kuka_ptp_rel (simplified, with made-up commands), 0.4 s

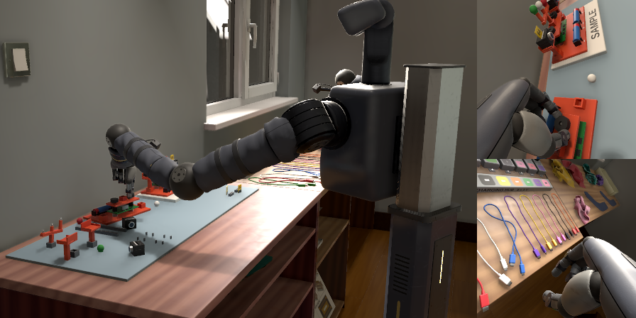R joints 64 66 -45 93 47 -92 49, 572 -498 211, -4 -8 -100, 81 -59 1, 13, tips 15 27 124, 15 66 126, 7 44 74, -10 40 66, -22 39 60. L joints 54 31 -19 58 58 -77 -38, 688 338 73, 1 0 -100, -80 60 0, 8, tips 16 -30 124, 16 -62 126, 6 -44 66, -10 -40 58, -21 -40 53. Torso joints 608. Base. Camera -815 1218 551, 73 -65 -21, -66 -75 2

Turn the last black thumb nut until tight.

R: PTP_REL {A1 -0.06, A2 0.09, A3 0.03, A4 0.04, A5 0.06, A6 0.07, A7 0.01}
R: GRIP(12.0)
L: PTP_REL {A1 -0.90, A2 0.06, A3 0.65, A4 2.51, A5 -1.34, A6 -0.44, A7 3.16}
L: GRIP(11.8)
L: SET_thumb({thumb_x -0.5, thumb_y 18.7, thumb_z 5.0})
L: SET_index({index_x -1.8, index_y -18.6, index_z 5.5})
L: SET_ring({ring_x 0.7, ring_y 0.1, ring_z 1.1})
L: SET_little({little_x -0.5, little_y 0.0, little_z 1.2})
